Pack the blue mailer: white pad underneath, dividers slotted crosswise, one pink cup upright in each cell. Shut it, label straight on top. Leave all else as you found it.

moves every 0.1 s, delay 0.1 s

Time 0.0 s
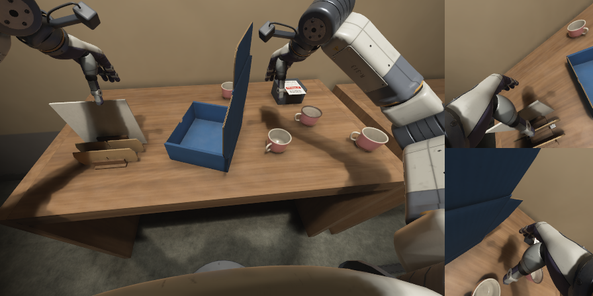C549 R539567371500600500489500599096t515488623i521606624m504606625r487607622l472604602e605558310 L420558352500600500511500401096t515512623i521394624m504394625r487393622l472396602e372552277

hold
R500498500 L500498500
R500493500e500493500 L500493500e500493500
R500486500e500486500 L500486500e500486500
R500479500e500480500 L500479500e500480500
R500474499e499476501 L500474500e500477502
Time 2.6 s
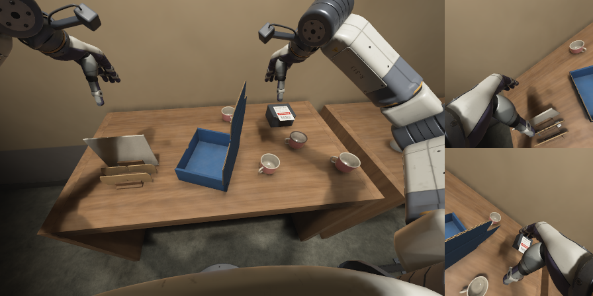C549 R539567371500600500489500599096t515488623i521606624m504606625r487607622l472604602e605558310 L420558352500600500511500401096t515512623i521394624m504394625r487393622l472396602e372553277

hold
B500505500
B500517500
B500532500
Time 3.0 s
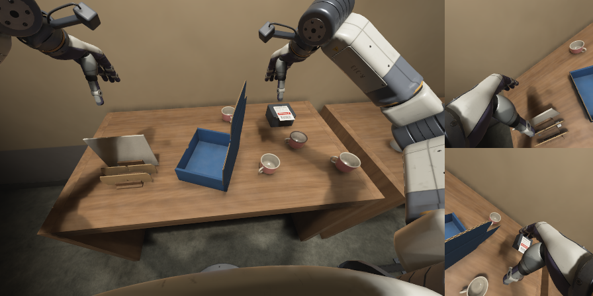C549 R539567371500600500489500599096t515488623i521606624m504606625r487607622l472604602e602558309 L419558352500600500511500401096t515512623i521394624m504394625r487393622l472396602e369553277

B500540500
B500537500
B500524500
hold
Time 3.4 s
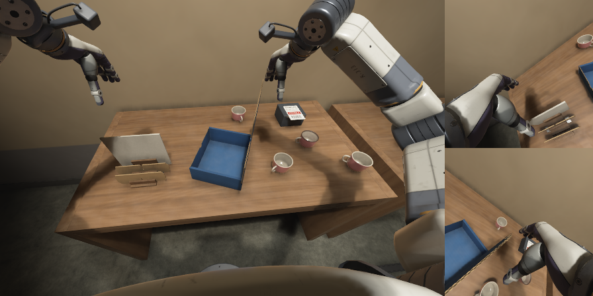C549 R539567371501600500489500599096t515488623i521606624m504606625r487607622l472604602e606558310 L420559352501600500511500401096t515512623i521394624m504394625r487393622l472396602e373553277

hold
hold
hold
hold
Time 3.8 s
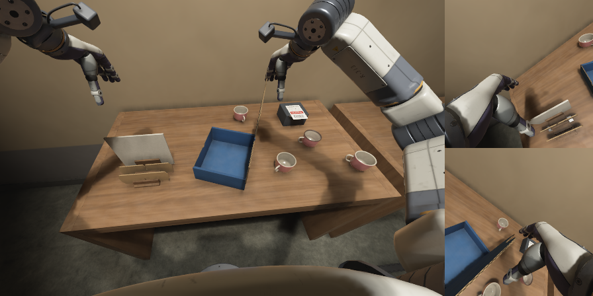C549 R539567371500600500489500599096t515488623i521606624m504606625r487607622l472604602e604558309 L419558352500600500511500401096t515512623i521394624m504394625r487393622l472396602e370553277

hold
hold
hold
hold
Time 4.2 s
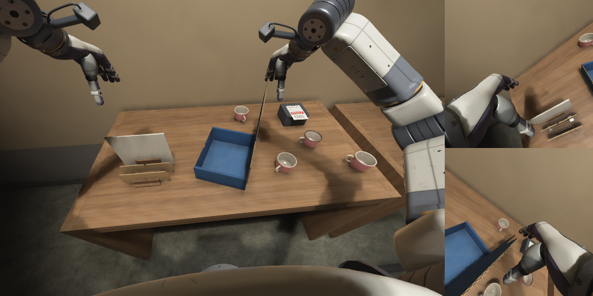C549 R539567371500600500489500599096t515488623i521606624m504606625r487607622l472604602e605558310 L420558352500600500511500401096t515512623i521394624m504394625r487393622l472396602e372553277

hold
R516506505498505504500
R535513510495512509500
R553519512493517513500
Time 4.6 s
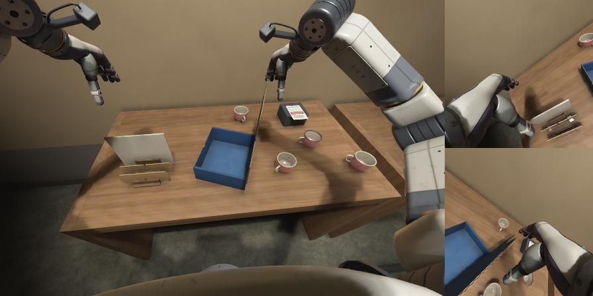C549 R543569373497600498494502600096t515488623i521606624m504606625r487607622l472604602e609560307 L420558352500600500511500401096t515512623i521394624m504394625r487393622l472396602e372553277

R564521512492521517500
R576522511493526521500
R585520508494531524500
R592514504497534528500
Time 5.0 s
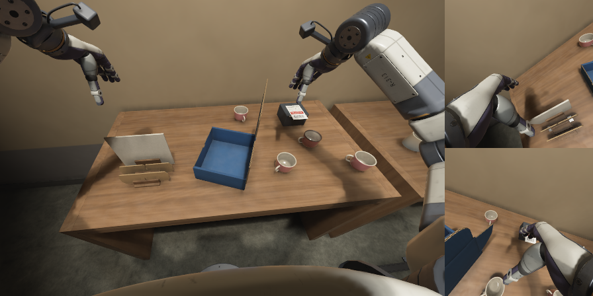C549 R569577377470595493523515596096t515488623i521606624m504606625r487607622l472604602e622564292 L420558352500600500511500401096t515512623i521394624m504394625r487393622l472396602e372553277

R593506500500536530500
R591495497503537531500
R584485496506536532500
R578473495510535532500
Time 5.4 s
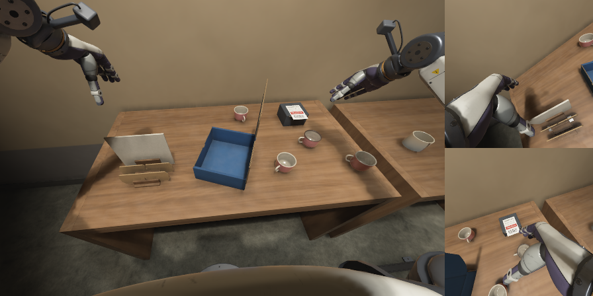C549 R604577379434573518557533575096t515488623i521606624m504606625r487607622l472604602e634560270 L420558352500600500511500401096t515512623i521394624m504394625r487393622l472396602e371553277

R573464494513534532500
R568455494515533534500
R561450494517530535500
R555446494519528536500
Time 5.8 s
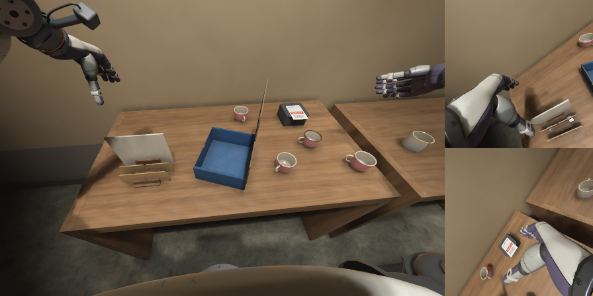C549 R633560378428532561567552553096t515488623i521606624m504606625r487607622l472604602e638550254 L420558352500600500511500401096t515512623i521394624m504394625r487393622l472396602e372553277

R551443493521526537500
R544444493522523538500
R541445492522520539500
R537451492522518541500
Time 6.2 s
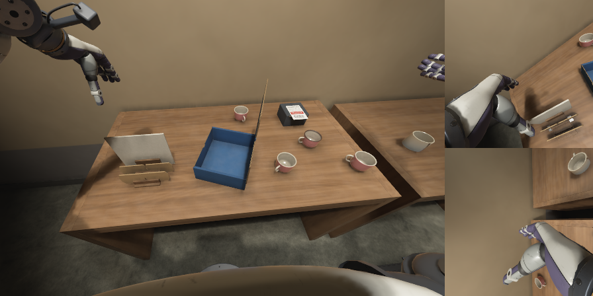C549 R654535377452476585552570549096t515488623i521606624m504606625r487607622l472604602e639543246 L420558352500600500511500401096t515512623i521394624m504394625r487393622l472396602e372553277

R533457492522515541500
R530465493522513543500
R526473494521511540500
R515486496513507526500
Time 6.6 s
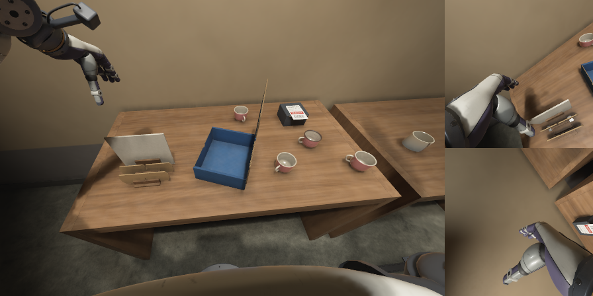C549 R670517373497436576519575564096t515488623i521606624m504606625r487607622l472604602e639543245 L420558352500600500511500401096t515512623i521394624m504394625r487393622l472396602e372553277

R505495499505502510500
R500499500501500502500
hold
R500500500
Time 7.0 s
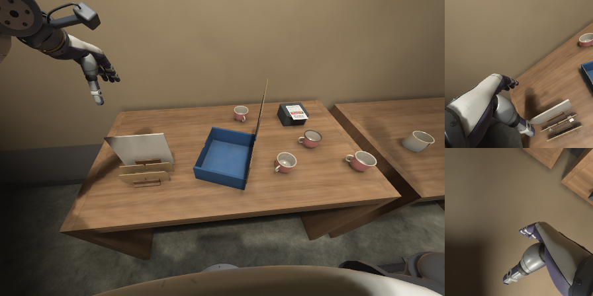C549 R673514372511430571510572569096t515488623i521606624m504606625r487607622l472604602e639544245 L420558352500600500511500401096t515512623i521394624m504394625r487393622l472396602e372553277

R499500500500500500500
R498500502501500503500
R494499504504499509500
R490499507506498516500
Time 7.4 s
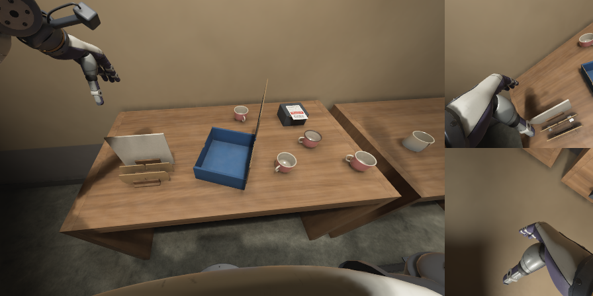C549 R672514373514429569506571571096t515488623i521606624m504606625r487607622l472604602e639544245 L420558352500600500511500401096t515512623i521394624m504394625r487393622l472396602e372553277

R486501510509497523500
R483504512510496530500
R480508514511496537500
R477514515510496543500
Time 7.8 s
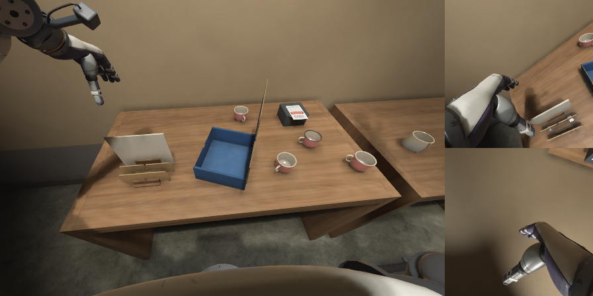C549 R667515377540432561476557579096t515488623i521606624m504606625r487607622l472604602e639546249 L420558352500600500511500401096t515512623i521394624m504394625r487393622l472396602e372553277

R473523516509496549500
R468532517507496554500
R461542517504496557500
R453551514499497559500
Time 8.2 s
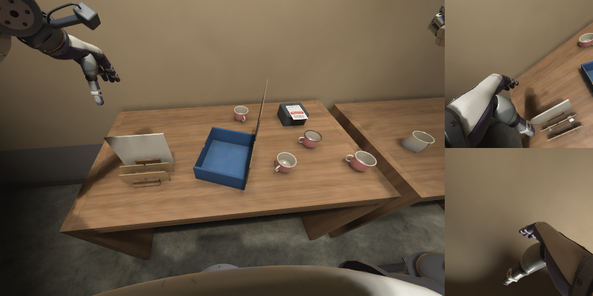C549 R655529383575470559443517580096t515488623i521606624m504606625r487607622l472604602e638551255 L420558352500600500511500401096t515512623i521394624m504394625r487393622l472396602e372553277

R443559509495498560500
R434563503490499559500
R427563496485500556500
R421561487481500553500
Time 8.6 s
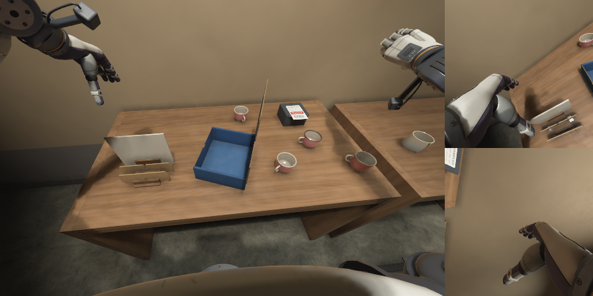C549 R629557385569542559444479580096t515488623i521606624m504606625r487607622l472604602e637556261 L420558352500600500511500401096t515512623i521394624m504394625r487393622l472396602e372553277

R418557477478501548500
R419550469475501542500e495515514
R426541463475501535500e494515514
R434534460475501529500
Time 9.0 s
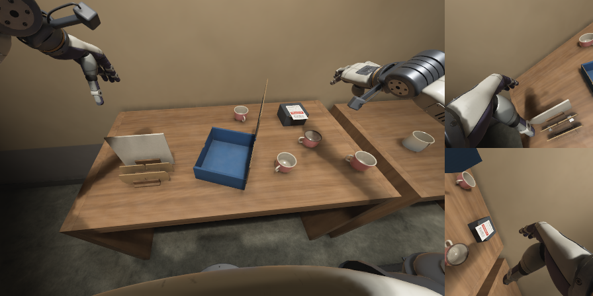C549 R595579372530589536460478589096t515488623i521606624m504606625r487607622l472604602e635562267 L420558352500600500511500401096t515512623i521394624m504394625r487393622l472396602e372553277

R443526459476500524500
R454518463479500518500
R465513469483500513500
R475509477487499509500
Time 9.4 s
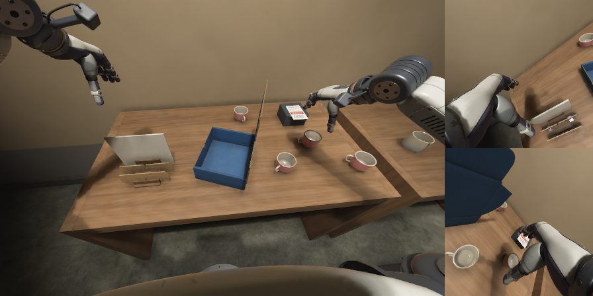C549 R575588356505600507464495593096t515488623i521606624m504606625r487607622l472604602e633565270 L420558352500600500511500401096t515512623i521394624m504394625r487393622l472396602e372553277

R486505486492499505500
R495501494
hold
hold
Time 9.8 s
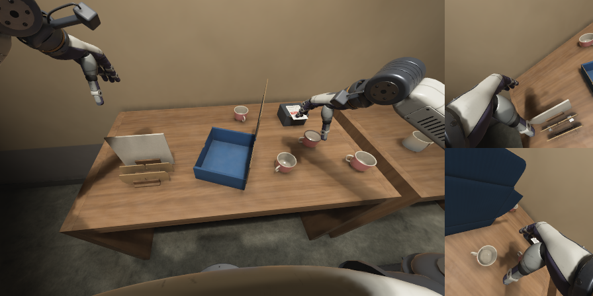C549 R571590351500600500463500593096t515488623i521606624m504606625r487607622l472604602e633565270 L420558352500600500511500401096t515512623i521394624m504394625r487393622l472396602e372553277

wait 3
Lr500501500
Li501500500m501500500r500518501l500505503
Li502500500r500547490l503533506
Li502500500m502500500r502561461l507560489
